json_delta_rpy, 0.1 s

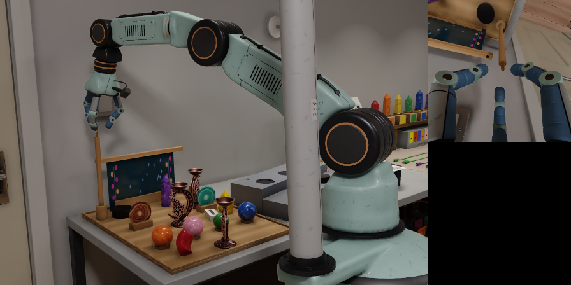R 697 208 290, 24 8 -97, 23 97 13, 40, tips 0 -28 147, 24 14 147, -24 14 147. Base. Camera -537 757 469, 78 -60 -18, -62 -79 -2

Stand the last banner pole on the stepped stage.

{"arm": {"position": {"x": -0.5, "y": 1.3, "z": -0.3}}}
